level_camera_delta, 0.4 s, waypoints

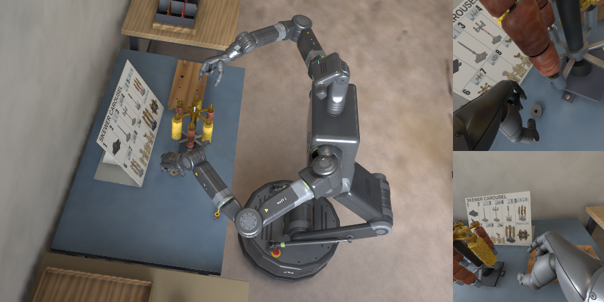R 87 1435 1377, -20 72 -67, -96 0 28, 31, tips 14 15 124, 15 78 126, 7 44 74, -10 40 66, -22 39 59. L -34 1596 1028, 0 100 1, 81 0 -59, 27, tips 16 -17 106, 16 -76 108, 6 -43 74, -10 -40 66, -21 -39 60. Base. Camera 1626, 9 81 58, 99 -11 0

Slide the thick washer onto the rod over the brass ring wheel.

R500500500500500500501t500500500m500500500r500500500l501500499 L501535502499501500501t500500500i500500500m500500500r500500500l501500500 B500500500
